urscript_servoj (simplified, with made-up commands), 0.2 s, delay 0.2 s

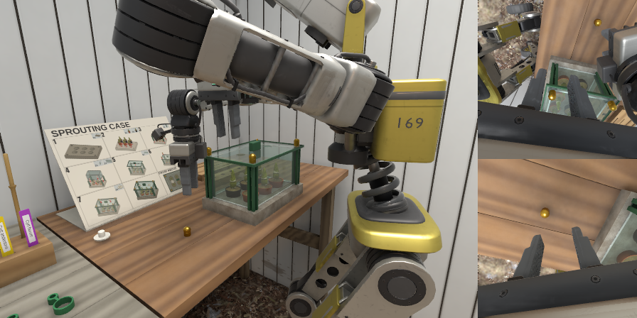R joints 93 -8 -96 73 -85 85 72, 406 119 923, -1 0 -100, 15 -99 0, 41. L joints 112 49 -83 128 -61 93 -27, 295 132 1068, -4 -11 -99, 94 -34 0, 31. Torso joints 387. Base. Camera 86 687 1156, 31 -92 -25, -95 -31 -2
right: servoj([1.6269, -0.1435, -1.6701, 1.2700, -1.4795, 1.4894, 1.2535])
right: rq_move(161)
left: servoj([1.9520, 0.8504, -1.4517, 2.2296, -1.0674, 1.6211, -0.4778])
left: rq_move(183)
set_torso([0.387])
set_base([0.000, 0.000, 0.0000])

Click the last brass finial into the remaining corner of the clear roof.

right: servoj([1.5067, -0.2570, -1.7580, 1.1015, -1.5525, 1.3900, 1.3155])
left: servoj([1.9676, 1.1236, -1.4920, 2.1242, -1.1598, 1.8267, -0.8462])
set_base([0.000, 0.000, -0.0001])
